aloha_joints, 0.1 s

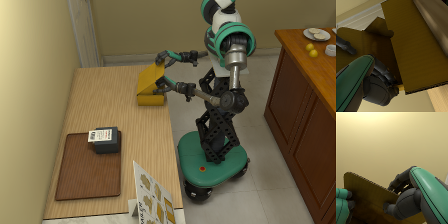R joints -26 12 -38 129 88 24 -92, 373 7 1086, 83 28 -48, 50 1 87, 21, tips 15 25 125, 21 61 125, 4 61 125, -13 60 122, -27 63 109. L joints 11 58 -64 122 -71 -35 38, 411 105 987, 96 12 -25, -16 97 -17, 0, tips 14 -34 124, 20 -45 122, 4 -48 125, -12 -49 119, -27 -50 109. Torso joints 398. Base. Camera 474 1592 2126, -7 -75 -66, -100 9 0
[0.196, 1.013, -1.120, 2.136, -1.239, -0.610, 0.667, 0.00, 0.014, -0.034, 0.124, 0.020, -0.045, 0.122, 0.004, -0.048, 0.125, -0.012, -0.049, 0.119, -0.027, -0.050, 0.109, -0.446, 0.217, -0.664, 2.255, 1.541, 0.427, -1.607, 0.22, 0.015, 0.025, 0.125, 0.021, 0.061, 0.125, 0.004, 0.061, 0.125, -0.013, 0.060, 0.122, -0.027, 0.063, 0.109, 0.398, 0.000, 0.000, 0.000]

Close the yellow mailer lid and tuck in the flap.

[0.195, 1.012, -1.119, 2.133, -1.244, -0.609, 0.676, 0.00, 0.022, -0.067, 0.108, 0.019, -0.025, 0.109, 0.005, -0.041, 0.121, -0.011, -0.044, 0.116, -0.027, -0.049, 0.108, -0.445, 0.216, -0.664, 2.254, 1.542, 0.426, -1.608, 0.00, 0.018, 0.057, 0.114, 0.021, 0.050, 0.121, 0.004, 0.055, 0.122, -0.013, 0.057, 0.122, -0.027, 0.060, 0.109, 0.398, 0.000, 0.000, 0.000]
